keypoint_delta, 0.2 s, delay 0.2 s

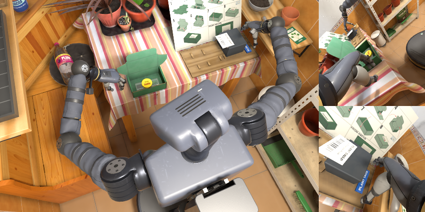R 487 1039 912, 0 100 0, -33 1 94, 96, tips 15 -19 119, 21 113 120, 4 114 121, -13 114 117, -28 109 99. L -212 1029 589, 7 100 2, -97 7 -24, 28, tips 15 -26 124, 23 -68 126, 6 -68 125, -10 -41 66, -22 -39 59. Base. Camera 1880, 0 90 43, 100 0 0

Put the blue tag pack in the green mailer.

R501553502501499501500499500t500499500i500501500m500500500r500500500l500503498 L500500500t500500500i500500500m500501499r500500499l501501499 B500500500
